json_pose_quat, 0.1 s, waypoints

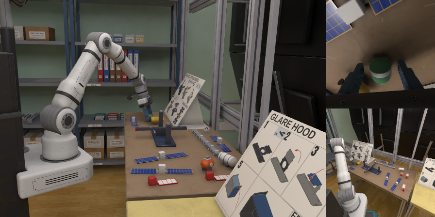R 628 151 25, 20 -23 -95, 77 64 1, 58. Base. Camera -297 -1170 429, 60 77 -21, 79 -61 2
{"arm": {"position": [0.628, 0.151, 0.025], "rotation": [0.141, 0.422, 0.893, -0.062], "gripper": 0.058}, "base": [0.000, 0.000, 0.000]}

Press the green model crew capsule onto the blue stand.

{"arm": {"position": [0.628, 0.151, 0.021]}}
